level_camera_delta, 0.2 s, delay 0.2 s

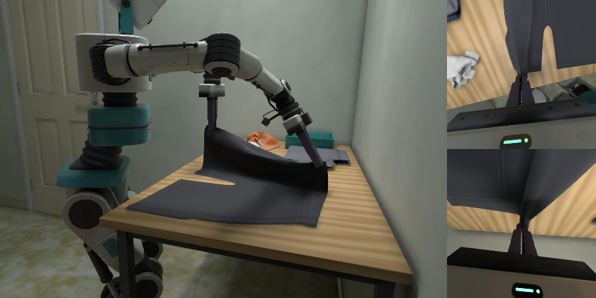R 305 244 908, 49 84 -23, 42 0 91, 4. L -41 174 1139, 1 100 0, -42 0 -91, 4. Base. Camera 1120, 0 22 98, 100 -2 0

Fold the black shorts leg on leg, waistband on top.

R492483481500500500497 L484466466500500500496
